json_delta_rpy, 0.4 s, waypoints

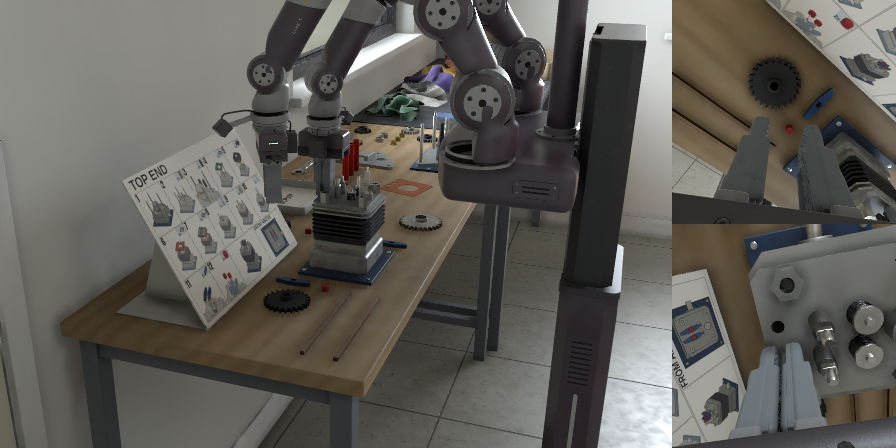R 392 68 169, -1 0 -100, -100 0 1, 6. L 418 264 219, -1 0 -100, 50 -87 0, 26. Base. Camera -159 1514 694, 32 -88 -36, -94 -34 0

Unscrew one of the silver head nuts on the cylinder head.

{"right": {"position": {"x": 0.1, "y": 0.3, "z": 62.0}, "grip": 0.00}, "left": {"position": {"x": -5.2, "y": -7.0, "z": -0.7}, "rotation": {"roll": 0.0, "pitch": 0.0, "yaw": -1.0}}, "base": {"forward": -0.1, "left": 0.0, "turn_left": 0.0}}
